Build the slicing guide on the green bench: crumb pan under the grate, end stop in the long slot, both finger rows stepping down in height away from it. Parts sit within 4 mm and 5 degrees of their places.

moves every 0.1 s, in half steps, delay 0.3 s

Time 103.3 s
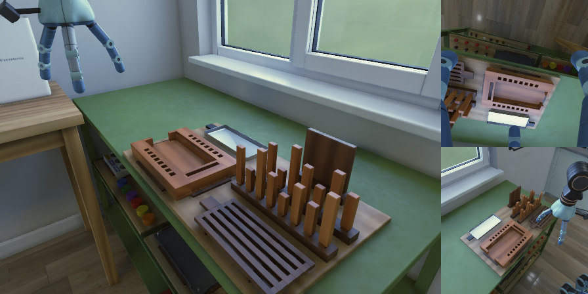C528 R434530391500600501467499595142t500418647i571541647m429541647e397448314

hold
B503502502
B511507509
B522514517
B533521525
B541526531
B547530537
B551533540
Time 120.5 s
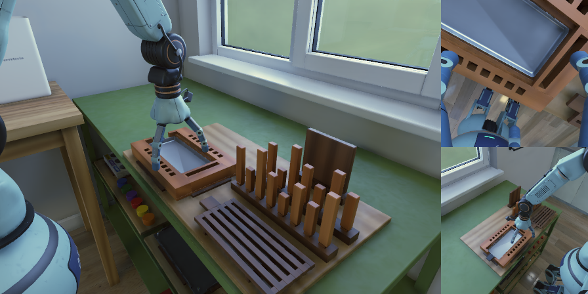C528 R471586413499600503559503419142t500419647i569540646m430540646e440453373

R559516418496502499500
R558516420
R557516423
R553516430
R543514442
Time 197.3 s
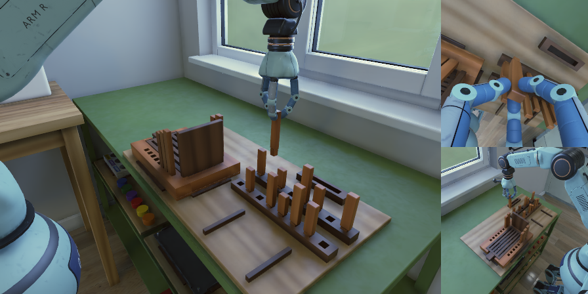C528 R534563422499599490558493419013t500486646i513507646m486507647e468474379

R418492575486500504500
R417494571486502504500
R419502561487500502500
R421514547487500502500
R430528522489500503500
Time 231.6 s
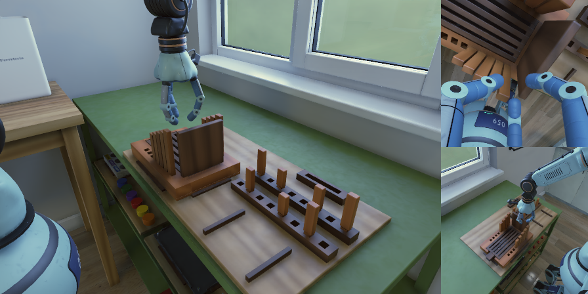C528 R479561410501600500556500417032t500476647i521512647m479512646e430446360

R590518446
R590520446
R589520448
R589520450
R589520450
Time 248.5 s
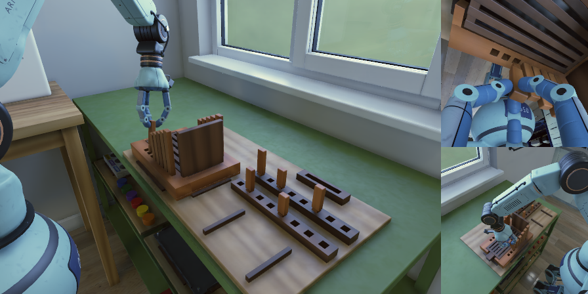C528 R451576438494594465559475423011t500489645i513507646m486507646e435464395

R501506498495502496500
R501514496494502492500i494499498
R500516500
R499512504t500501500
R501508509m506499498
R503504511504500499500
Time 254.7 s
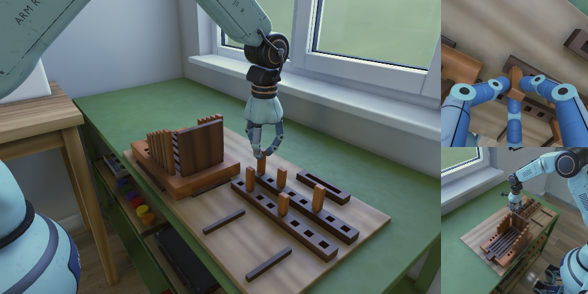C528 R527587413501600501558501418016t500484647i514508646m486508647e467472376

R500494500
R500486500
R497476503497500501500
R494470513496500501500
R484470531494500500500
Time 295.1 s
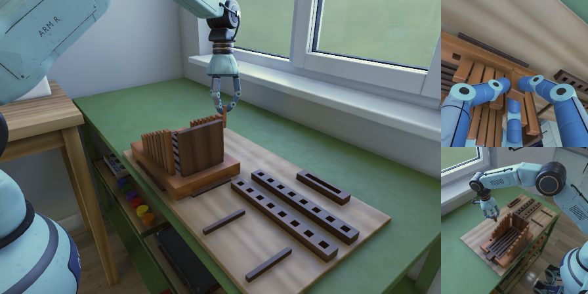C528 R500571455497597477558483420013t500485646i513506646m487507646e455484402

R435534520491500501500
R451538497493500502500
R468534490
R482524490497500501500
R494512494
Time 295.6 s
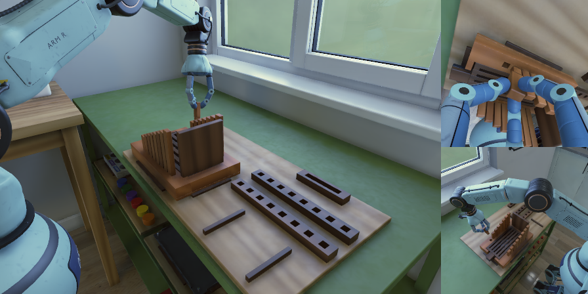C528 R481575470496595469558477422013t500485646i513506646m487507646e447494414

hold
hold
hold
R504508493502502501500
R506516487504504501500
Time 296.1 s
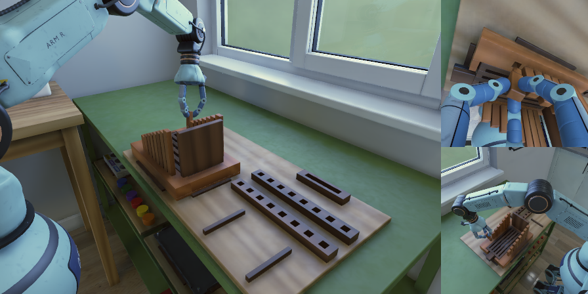C528 R475581468495594466558475423013t500485646i513506646m487507646e446493414

R504514493
R501510503503502499500
R500508513503500499500
R500504515506500500500
R499504502518500497500
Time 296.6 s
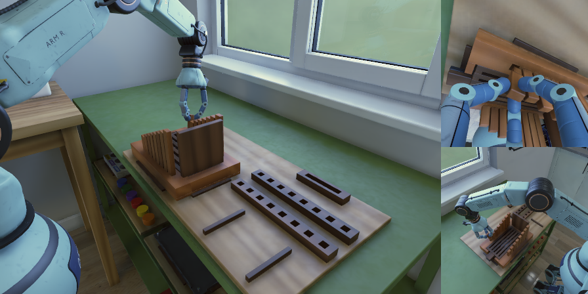C528 R476584466494594468557477421013t500485646i513506646m487507646e447492413

R500504487529500494500i493499497
R497504476535500494500
R494510471535500496500i493499498
R494518473526500496500i494498498m505498498
R496524480518500495500t500501500
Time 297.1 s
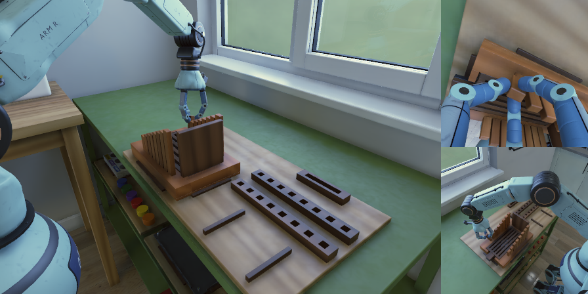C528 R476585467497599483556488418013t500486645i513506646m487507646e446486409

R497516489511500499500
hold
hold
Rt500502499i494500498
Rt500501499i495500498m504500498
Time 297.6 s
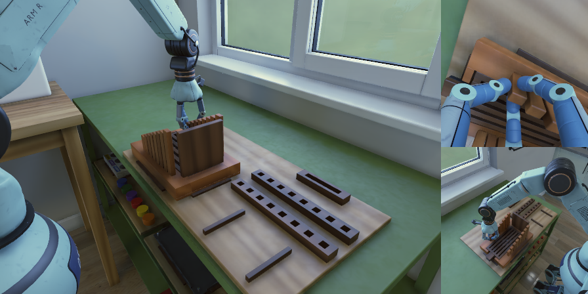C528 R475590462500600502556502417012t500487645i513505646m487505646e445473400

R500500500t500501500i498500500m501500500
Rt500499500i501500500m499501500
Rt500496500i503502500m497502500
Rt500494500i504503500m496503500
Rt500492501i507506500m493505500
Rt500494501
Rt500496501i504504500
R500496500i501502500
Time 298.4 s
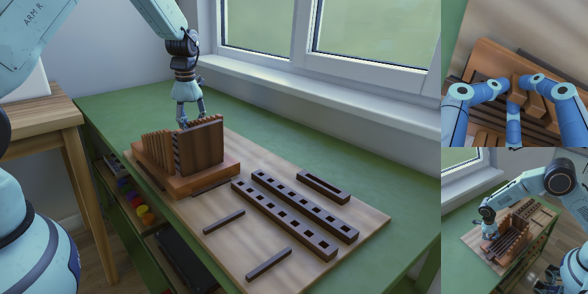C528 R475590462499600502556502417018t500483645i516506646m485507646e445473400

R500488500m500501500
R500472500t500499500
R502454501
R506436502t500489500i509506500m491506500
R511418504498498499500t500477500i520512500m480512500
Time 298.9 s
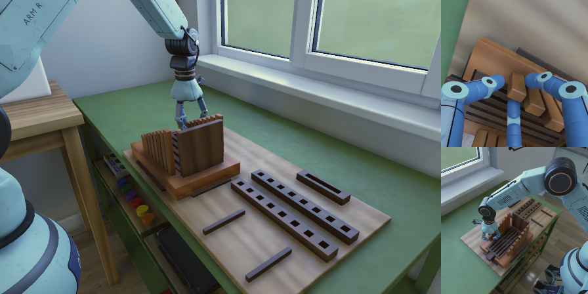C528 R475588462499600502556502417031t500477646i521511646m479511646e445473399

R517408505t500478500i520512500m480512500
R519410506m486508500
R520420504500498500500
R516434503t500498500i502501500
R511450504
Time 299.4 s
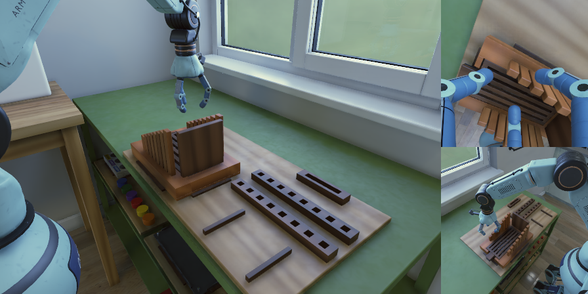C528 R477569463500600501557501418067t500458647i536521647m464520646e443466393

R509466505
R506480502
hold
R500498500
hold
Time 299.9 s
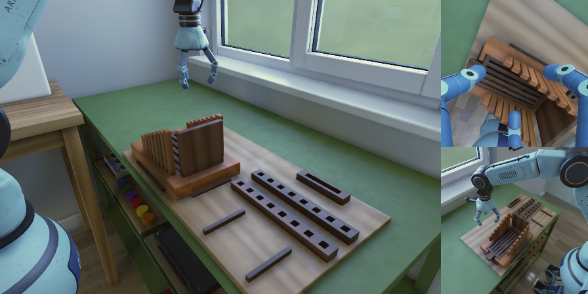C528 R481553464500600502558501418080t500452647i542524647m458524646e442463390

hold
hold
hold
hold
hold
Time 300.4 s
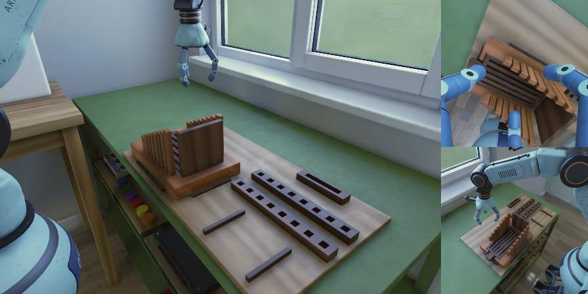C528 R481552464500600501558501418080t500452647i542524647m458524646e442463390

hold
hold
hold
hold
hold
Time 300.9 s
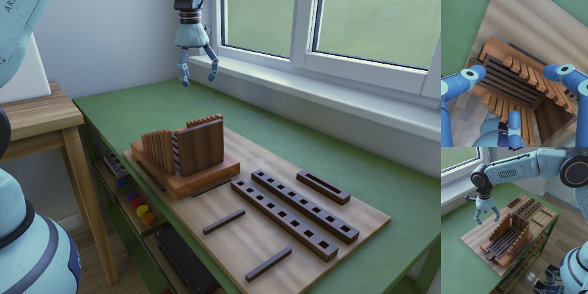C528 R481552464500600501558501418080t500452647i542524647m458524646e442463390

done
